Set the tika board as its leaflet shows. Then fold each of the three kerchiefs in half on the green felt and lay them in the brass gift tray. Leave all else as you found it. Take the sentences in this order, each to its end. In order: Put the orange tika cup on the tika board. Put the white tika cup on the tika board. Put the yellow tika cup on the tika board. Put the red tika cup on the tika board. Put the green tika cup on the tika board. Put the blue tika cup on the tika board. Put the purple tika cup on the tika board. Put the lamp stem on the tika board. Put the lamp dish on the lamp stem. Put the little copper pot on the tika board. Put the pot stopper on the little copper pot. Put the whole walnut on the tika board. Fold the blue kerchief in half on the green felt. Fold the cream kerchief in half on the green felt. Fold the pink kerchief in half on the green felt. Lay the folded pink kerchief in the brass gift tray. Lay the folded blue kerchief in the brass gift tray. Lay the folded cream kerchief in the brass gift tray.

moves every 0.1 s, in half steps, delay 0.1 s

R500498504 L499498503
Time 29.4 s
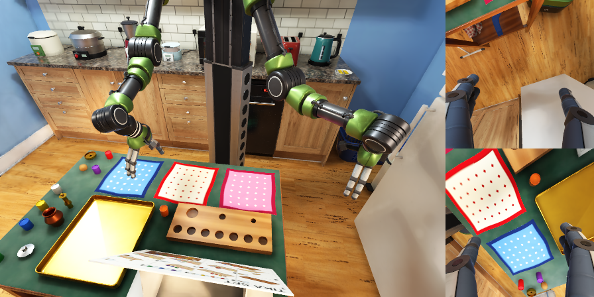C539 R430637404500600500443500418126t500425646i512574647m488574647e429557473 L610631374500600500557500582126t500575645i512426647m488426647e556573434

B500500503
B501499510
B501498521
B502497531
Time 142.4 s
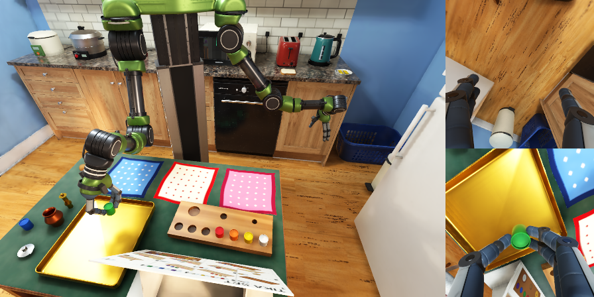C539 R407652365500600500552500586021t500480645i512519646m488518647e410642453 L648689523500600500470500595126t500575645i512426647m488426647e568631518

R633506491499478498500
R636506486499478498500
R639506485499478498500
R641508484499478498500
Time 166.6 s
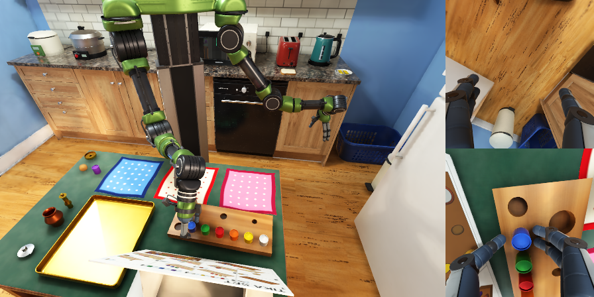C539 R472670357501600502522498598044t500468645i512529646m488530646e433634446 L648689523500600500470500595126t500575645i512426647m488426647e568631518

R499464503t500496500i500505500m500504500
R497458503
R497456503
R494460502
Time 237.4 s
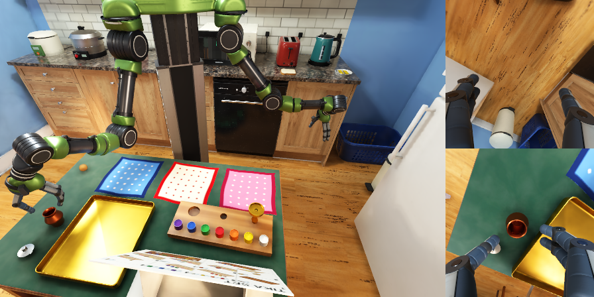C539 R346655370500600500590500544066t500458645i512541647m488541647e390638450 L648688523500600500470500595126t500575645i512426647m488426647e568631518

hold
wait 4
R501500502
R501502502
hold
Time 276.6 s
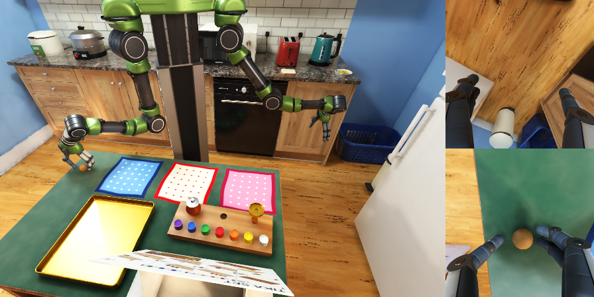C539 R335676441500600499600500497054t500464645i512535647m488535647e411650496 L648689523500600500470500595126t500575645i512426647m488426647e568630518

Rt500504500i500496500m500495500
Rt500505500i500495500
Rt500505500i500495500m500494500
Rt500505500i500495500m500494500
Rt500505500i500495500m500494500
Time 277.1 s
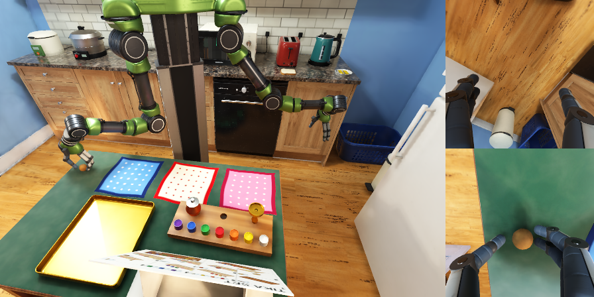C539 R335676441500600499600500497045t500468645i512531647m488531647e411650496 L648689523500600500470500595126t500575645i512426647m488426647e568630518

Rt500505500i500495500m500494500
Rt500505500i500495500m500494500
Rt500505500i500495500m500494500
Rt500505500i500495500m500494500
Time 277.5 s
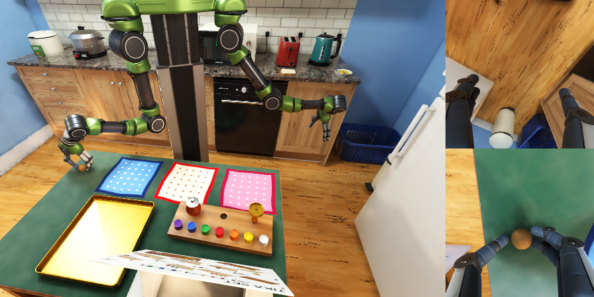C539 R335676441500600499600500497033t500474645i512526647m488524647e411650496 L648689523500600500470500595126t500575645i512426647m488426647e568630518

Rt500505500i500495500m500494500
Rt500499500i500495500m500499499
Ri500495500
Rt500506498i500497499m500494498
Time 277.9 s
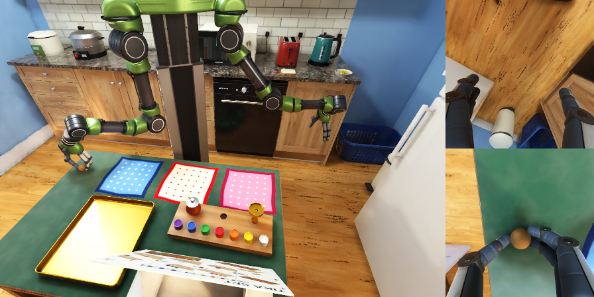C539 R335676441500600499600500497027t500476646i512521647m488521648e411650496 L648689523500600500470500595126t500575645i512426647m488426647e568630518

Rt500513496i500496498m500491497
Ri500496498m500491498
Ri500494498
Rt500509498m500490498
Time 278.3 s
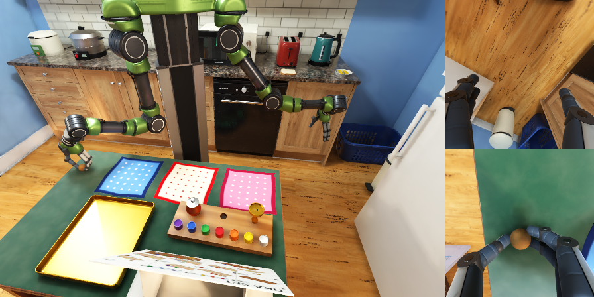C539 R335676441500600499600500497025t500478645i512520647m488521647e411650496 L648689523500600500470500595126t500575645i512426647m488426647e568630518

hold
Rm500490497
hold
hold
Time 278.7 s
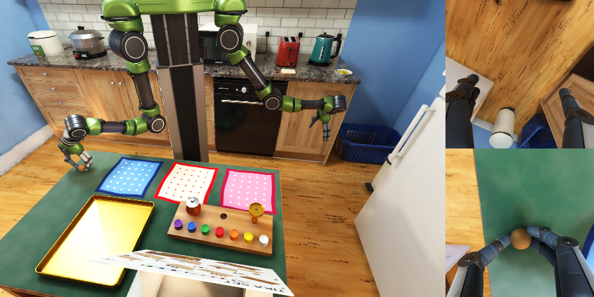C539 R335676441500600499600500497025t500478645i512520647m488521647e411650496 L648689523500600500470500595126t500575645i512426647m488426647e568630518

hold
hold
R498502501
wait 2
R499496503
R498488501
R498474501
R497464499
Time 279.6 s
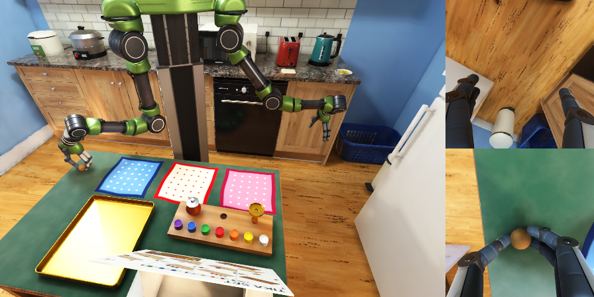C539 R335675441500600499600500497025t500478645i512520647m488520647e411650496 L648689523500600500470500595126t500575645i512426647m488426647e568630518

R501460497
R504460494502498499500
R515464484502494499500
R528470472500488500500
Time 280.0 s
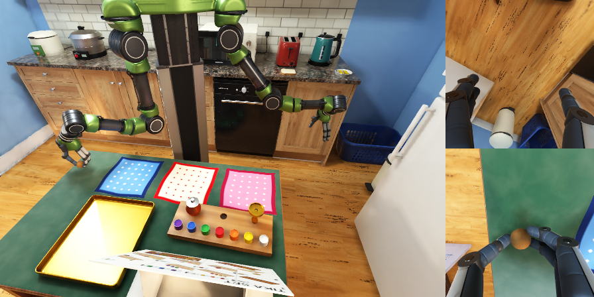C539 R335670441500600499600500497025t500478645i512520647m488520647e409650495 L648689523500600500470500595126t500575645i512426647m488426647e568630518

R548476457500480500500
R565480444500472500500
R582482433499466498500
R594484425499460498500
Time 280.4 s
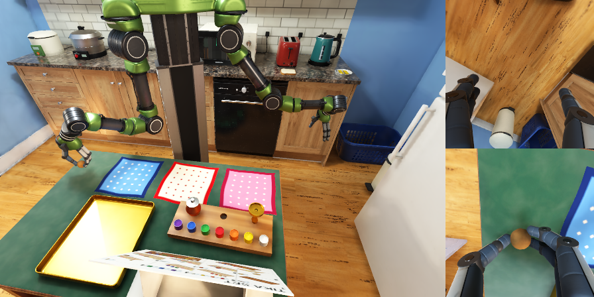C539 R342665435500600500600500507025t500478645i512520647m488520647e408650494 L648688523500600500470500595126t500575645i512426647m488426647e568630518

R605484421499456498500t500510497i500493498m500490497
R613486420499452498500t500511496i500492497m500489496
R618486422499452498500t500513496i500491497m500488496
R620488428499452498500m500487496
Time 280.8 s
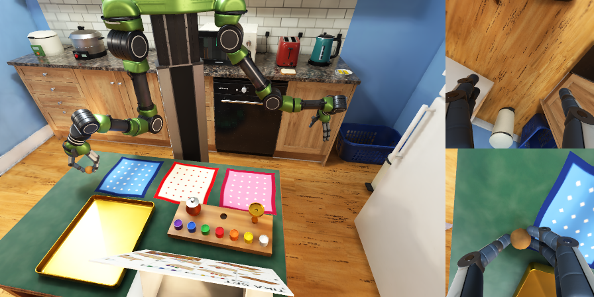C539 R358663422500600500596500529025t500478645i512520647m488520647e408650494 L648689523500600500470500595126t500575645i512426647m488426647e568630518

R622488438499456498500t500513496i500491497
R620488449499458498500
R620486460499462498500
R619484469499464498500
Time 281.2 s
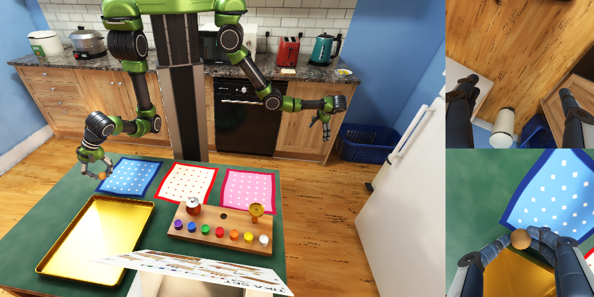C539 R378661411499600501585500552024t500478645i512520646m488520647e407650493 L648689523500600500470500595126t500575645i512426647m488426647e568630518

R621484475499466498500
R621484476499466496500
R624484478499466496500
R628484476499466498500
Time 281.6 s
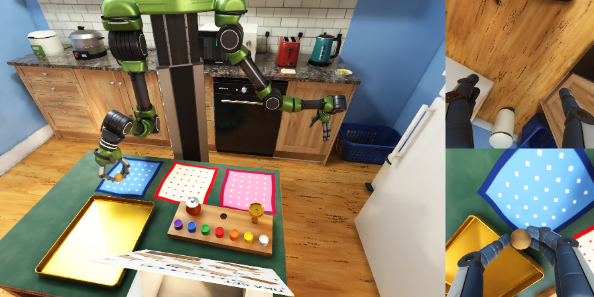C539 R397658407499600500574500568024t500478645i512520646m488520647e407650490 L648689523500600500470500595126t500575645i512426647m488426647e568631518

R630484477499466498500
R632486477499468498500
R632486477499468498500
R633486479501470497500
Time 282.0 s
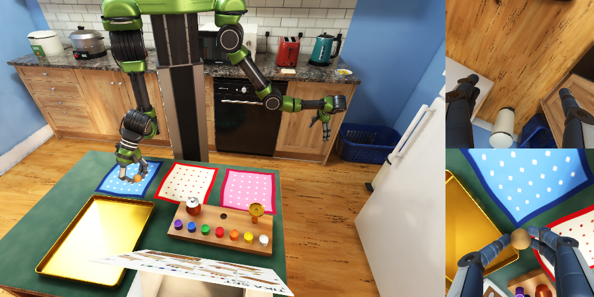C539 R418656403499600500560501580024t500478645i512520646m488520647e409650485 L648689523500600500470500595126t500575645i512426647m488426647e568631518

R630486477501470497500
R630488477501472497500
R628488478499474498500
R625490479499474498500
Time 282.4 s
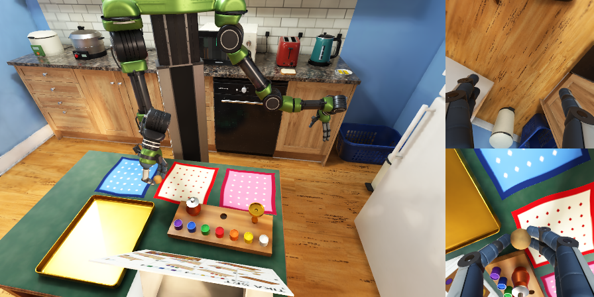C539 R439654399499600500546500589024t500478645i512520646m488520647e415648476 L648689523500600500470500595126t500575645i512426647m488426647e568631518

R620492479499476498500
R616494478499478498500t500511496i500492497m500488496
R614498475499482498500t500510497i500493498m500489497
R614500468499484498500t500509497m500490497
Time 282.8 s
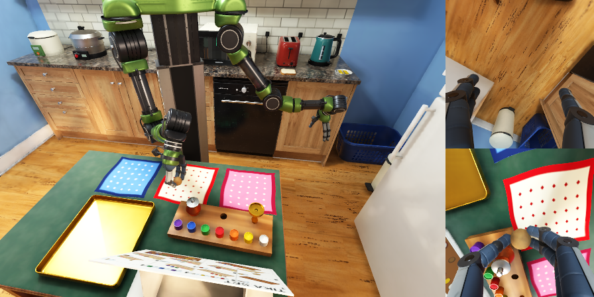C539 R459653395499600500533500594024t500478645i512519646m488520647e423646469 L649689523500600500470500595126t500575645i512426647m488426647e568631518

R614504462499484498500
R613506454499484498500t500511496i500492497m500489496
R609508449499486498500t500512496i500491497m500488496
R603510445499486498500t500513496m500487496
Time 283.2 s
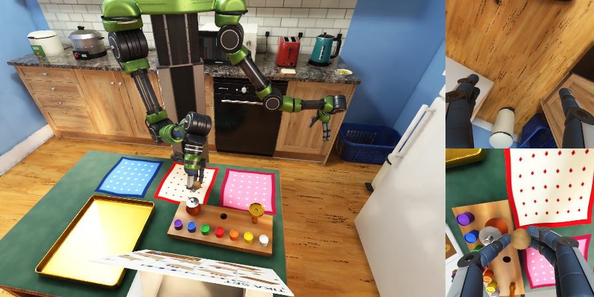C539 R478653389500600500525500597025t500478645i512520646m488520647e433641462 L649689523500600500470500595126t500575645i512426647m488426647e568631518

R592512444499488498500
R580514445499490498500
R560518448499492498500
R544522452499494498500
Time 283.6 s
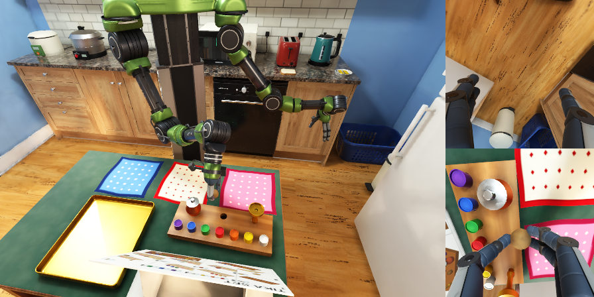C539 R494655380500600501518499598024t500478645i512519646m488520647e442634454 L649689523500600500470500595126t500575645i512426647m488426647e568631518

R528532454499494498500
R518540457
R509544467
R505542479497498499500
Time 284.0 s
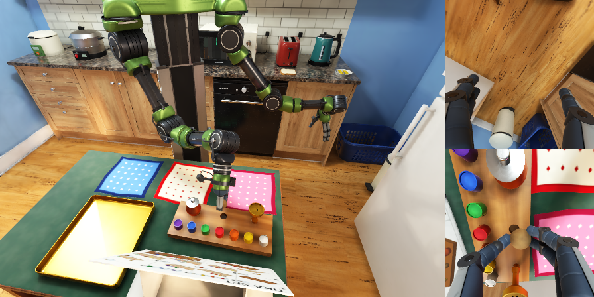C539 R500660372500600501514499599024t500478645i512519646m488520647e446630450 L649689523500600500470500595126t500575645i512426647m488426647e568631518

R501536491t500508498i500494498m500490497
R499528496
R497520499
R496514501
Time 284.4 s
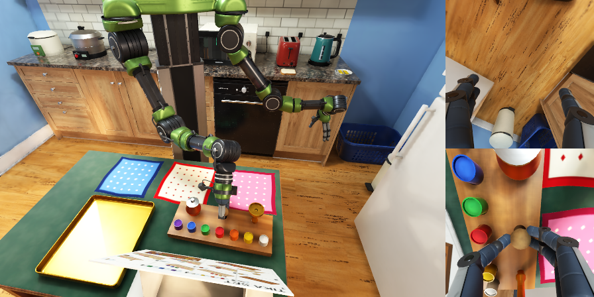C539 R501667369500600500514500599025t500478645i512519646m488520647e446630449 L648689523500600500470500595126t500575645i512426647m488426647e568631518

hold
hold
hold
hold
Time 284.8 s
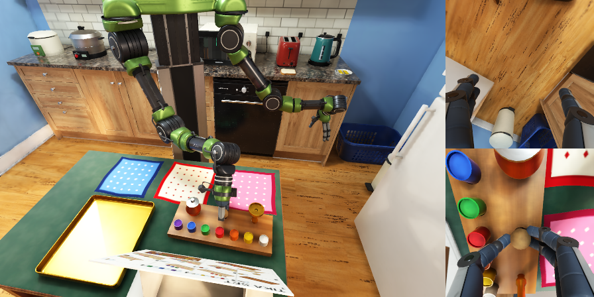C539 R501669369500600500514500599025t500478645i512519646m488520647e445630449 L649689523500600500470500595126t500575645i512426647m488426647e568631518

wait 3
R498496501
hold
hold
R498500501
R498506501
R499508503
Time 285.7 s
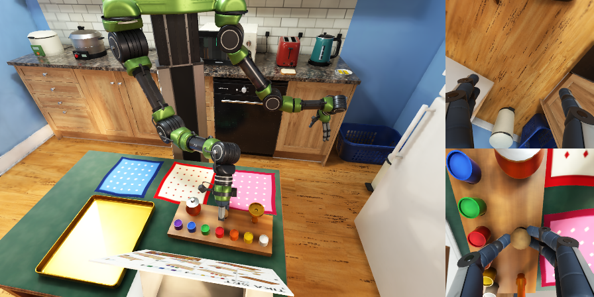C539 R501668369500600500514500599025t500478645i512519646m488520647e445630449 L649689523500600500470500595126t500575645i512426647m488426647e568631518

R499510503
R499508503
R498508501
hold
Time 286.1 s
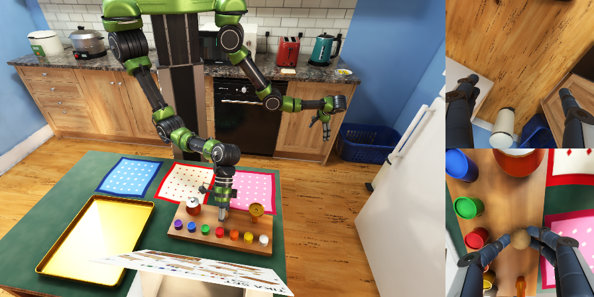C539 R501670369500600500514500599025t500478645i512519646m488520647e445630450 L649689523500600500470500595126t500575645i512426647m488426647e568631518

hold
Rt500510497i500493498
Rt500512496i500492497m500489496
Rt500513496i500491497m500488496
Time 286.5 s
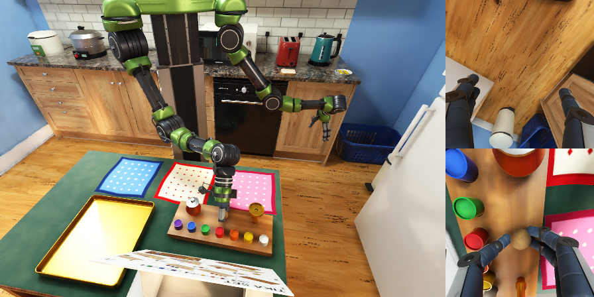C539 R501670369500600500514500599025t500478645i512519646m488520647e445630450 L648689523500600500470500595126t500575645i512426647m488426647e568631518

hold
R499502503
hold
Rt500509497i500493497m500491497
Rt500503499i500498499m500497499
Rt500499500i500501500m500501500
Rt500498500i500502500m500502500
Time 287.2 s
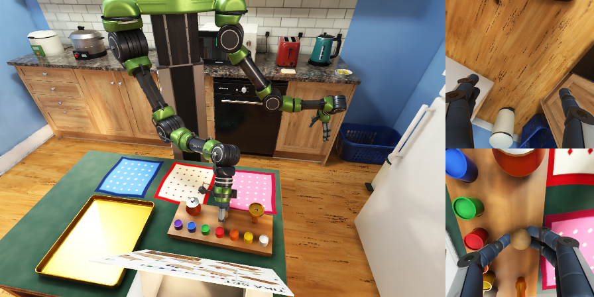C539 R501670369500600500514500599025t500478645i512520646m488521647e445630450 L648689523500600500470500595126t500575645i512426647m488426647e568631518

Rt500497500i500503500m500503500
R498500501t500496500i500504500m500504500
Rt500490500i500510500m500511500
Rt500493500m500512500
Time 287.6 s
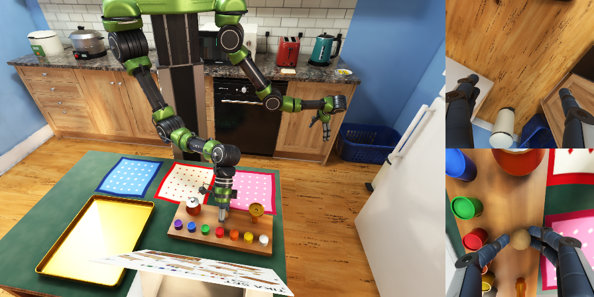C539 R501671370500600500514500599031t500474645i512523646m488523647e445630450 L649689523500600500470500595126t500575645i512426647m488426647e568631518

Rt500495500m500511499
Rm500507499
R498496501m500501500
R498486501m500498500
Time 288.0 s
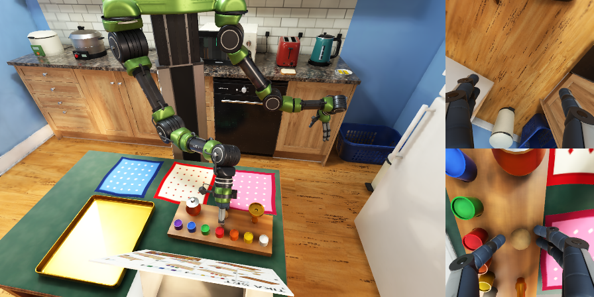C539 R501671369500600500514500599049t500467645i512531646m488535646e445630450 L649689523500600500470500595126t500575645i512426647m488426647e568631518

R498474501m500497500
R496464501m500497500
R496458501
R497454503
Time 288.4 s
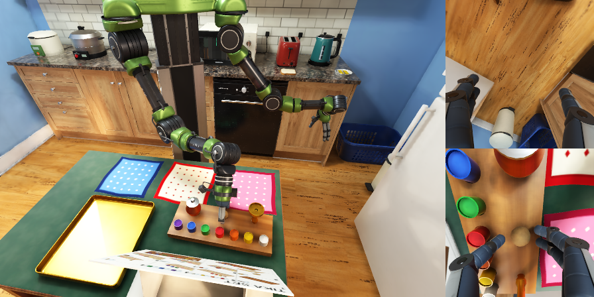C539 R501668369500600500514500599048t500467645i512532646m488533646e446630449 L649689523500600500470500595126t500575645i512426647m488426647e568631518

R498452505
R498452511
R499450520
R500448528
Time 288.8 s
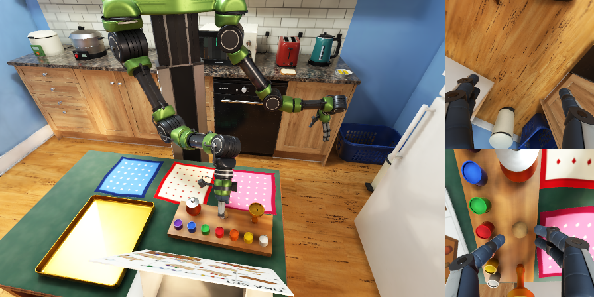C539 R501661370500600500514500599047t500467645i512532646m488532646e446629449 L649689523500600500470500595126t500575645i512426647m488426647e568631518

R499450532
R499464526
R498478518
hold
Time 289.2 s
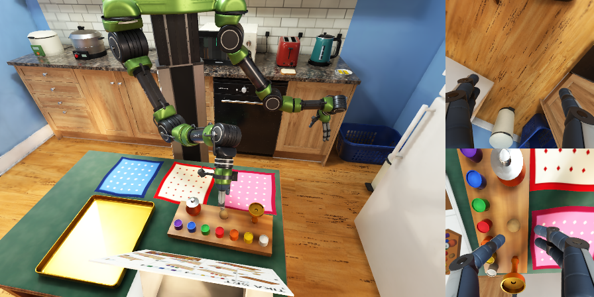C539 R501653374500600500514500599047t500467645i512532646m488532646e447629450 L649689523500600500470500595126t500575645i512426647m488426647e568631518

hold
hold
hold
R496492501 L497498492499506498500t500499500i500501500m500501500
R495486504500498500500 L494498485499512496500t500498500
